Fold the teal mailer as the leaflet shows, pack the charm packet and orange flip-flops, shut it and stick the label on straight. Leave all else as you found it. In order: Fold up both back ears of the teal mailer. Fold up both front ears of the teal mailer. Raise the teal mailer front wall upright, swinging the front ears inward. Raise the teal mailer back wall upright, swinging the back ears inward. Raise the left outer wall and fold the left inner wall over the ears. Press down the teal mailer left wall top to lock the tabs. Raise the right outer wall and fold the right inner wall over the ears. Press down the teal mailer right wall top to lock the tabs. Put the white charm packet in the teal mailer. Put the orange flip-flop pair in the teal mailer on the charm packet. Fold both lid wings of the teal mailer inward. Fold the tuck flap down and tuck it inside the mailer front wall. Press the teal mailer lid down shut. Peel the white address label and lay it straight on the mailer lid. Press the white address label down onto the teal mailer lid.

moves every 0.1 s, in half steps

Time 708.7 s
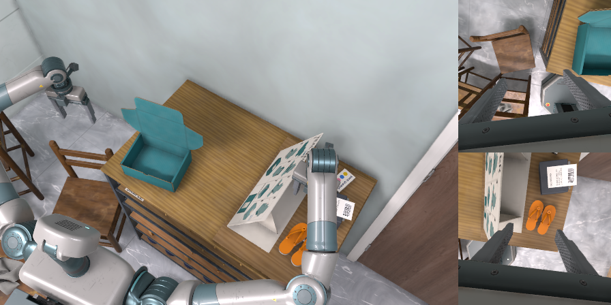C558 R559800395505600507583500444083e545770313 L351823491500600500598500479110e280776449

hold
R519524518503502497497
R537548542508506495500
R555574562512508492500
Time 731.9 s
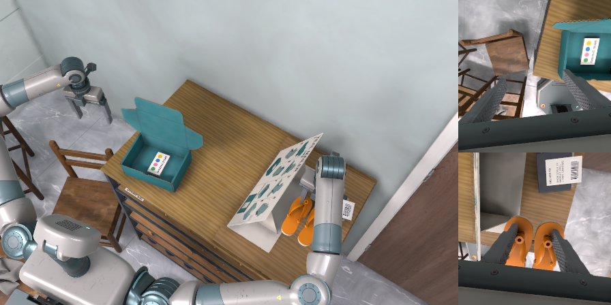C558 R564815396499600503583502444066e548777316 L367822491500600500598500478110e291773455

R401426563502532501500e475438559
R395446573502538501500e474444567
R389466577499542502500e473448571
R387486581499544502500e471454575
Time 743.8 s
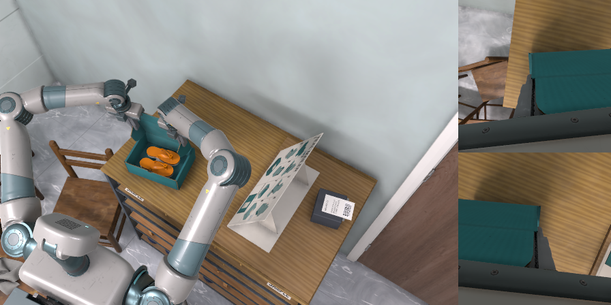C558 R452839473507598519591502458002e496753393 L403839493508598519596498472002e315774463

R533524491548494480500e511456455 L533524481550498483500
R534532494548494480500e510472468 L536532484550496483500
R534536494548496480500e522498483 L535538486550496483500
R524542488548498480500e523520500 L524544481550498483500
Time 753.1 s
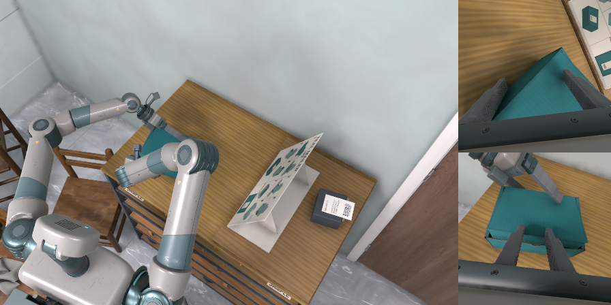C558 R428853468524571567594500466040e473752403 L446870500571568481543437435111e324819471

R528556534465500514500e551538507 L500512494
R515564517472498511500 L500500494
R506556507480500507500 L499480497
R502534501 L491446512
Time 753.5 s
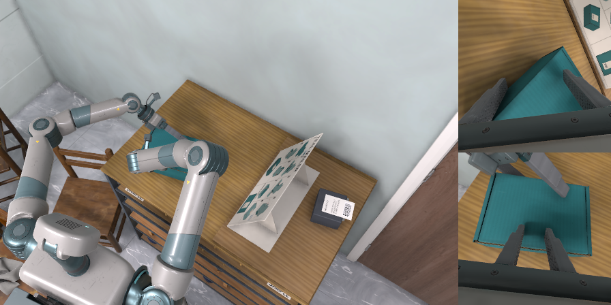C558 R430863471520581555594500466040e479757405 L445870499570569481544438435110e324819471

R501518496 L482422525
L482432525
hold
L497486503
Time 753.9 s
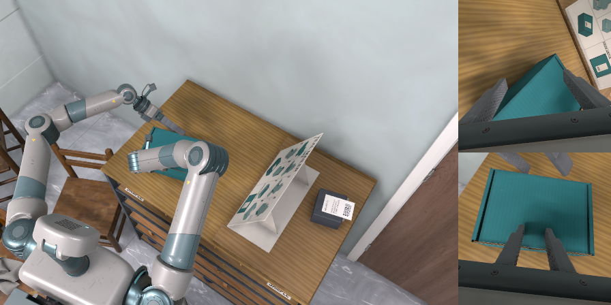C558 R430864471520582554594500466040e480759405 L443860503570569482544438435110e323814471

hold
hold
hold
R501476496 L501462498e507478503
R507450494499502502500 L501434496e508464501
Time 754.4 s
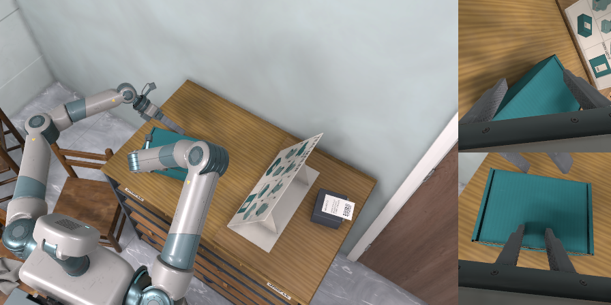C558 R430863471519582554594500466040e480759405 L443858504570569482544438435110e323814471

R532424478498518510500 L501432496
R563412458495540519490 L500458494
R591410447492556527500
R602412445490566531500e585462417 L501494496497496501460
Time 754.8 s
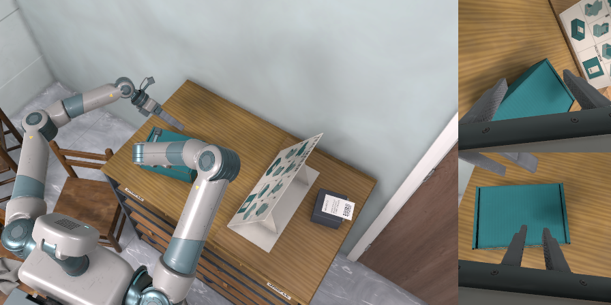C558 R440849466521585547584508447030e488751397 L443851503570569482544438435110e323809471

R611416446492570533500e587470413 L498492493493480506460
R612420449491574535500e587478413 L492486486487462512460
R615424452492578538500e592490416 L486476480483448517460
R616428455492580542500e592502416 L485476477481442521460
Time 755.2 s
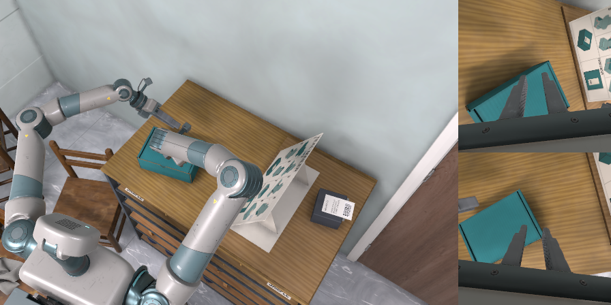C558 R459836458520592534552519417030e502746382 L441849501568573491560437451017e319804471

R620434456492580544500e596512413 L486476475479440522485e494414489
R620438456492578548500e595520408 L487478478479440522500e505412487
R619440453495576552500 L487476478479438522500
R615438452499574553500 L485476477479438522500
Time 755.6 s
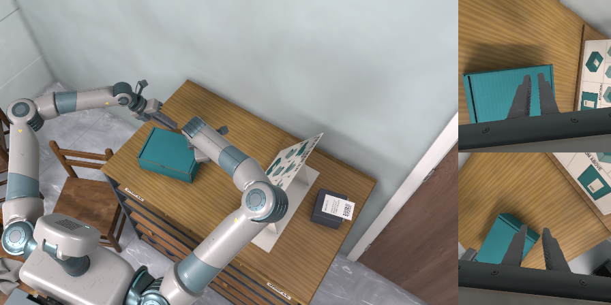C558 R478826451506597524505524403030e518748366 L439845498559580504580442483014e318789468

R612436449501570554500 L485476477479438522500
R608434447503566555500e586546383 L485476477479440522500
R608434447505562553500e577550382 L484478479479440520500
R608434447507560554500e568554385 L483478478479440522500
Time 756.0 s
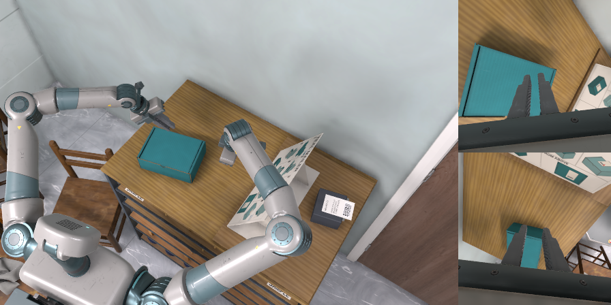C558 R494817444488596527466521408030e533755346 L437842495548587512586451513014e323776465

R610438448506558552500e559558390 L483478478479438522500
R614442449506556552500e549560399 L485476477479438522500
R617450451502554550500e541560411 L484476479479438522500
R621460452501552552500e535560421 L482476480481440521500
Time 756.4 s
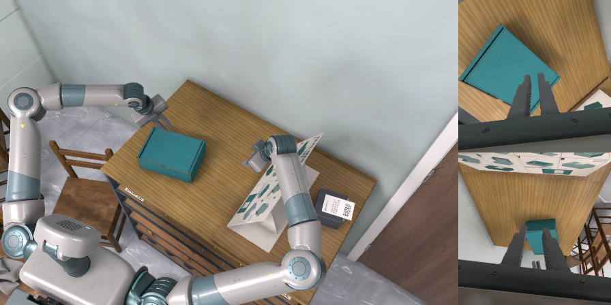C558 R515806434468587538431506428030e543765328 L435838491530594515579467552014e331766462

R623468453499552553500 L483476478481440521500
R624478451497552552500 L483476478481440521500
R624490451494552554500 L483478478479440522500e566464478
R623502449492550555500 L482476480479440522500
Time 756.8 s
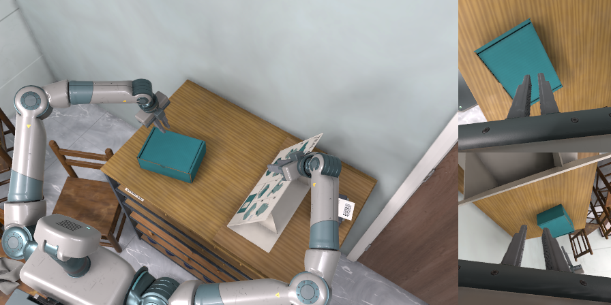C558 R536803427456576548415481451030e547775316 L432835488514598511559482579014e340758458

R620518450491548557500 L482478480479440522500
R616536450489548558500 L484478479479442520500
R603560454485546561500e513556473 L487484484486458514500
R586582460481544561500e512556481
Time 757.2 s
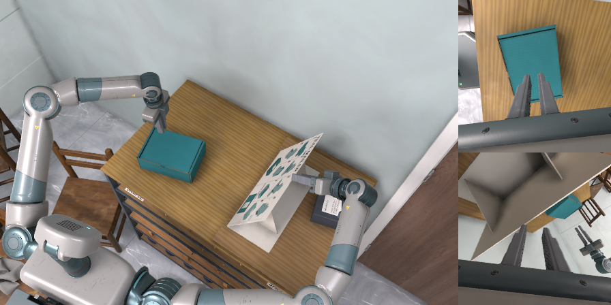C558 R555810419446562556417449477030e550786309 L431832485501600503534496594014e348755455

R553604473478540558500e514564491
R520620486473532554500e510562497
R487630495473524548500e509552504
R461630502473516541500e507542509
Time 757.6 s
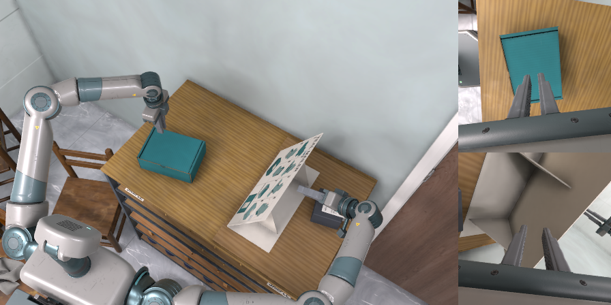C558 R559830417438553558435424499030e552796307 L430832485501600503532497595014e349755455

R440626505474510533500e505540508
R430618503476508529500e506540511
R431602501477506526500e505536510
R438584500481504521500
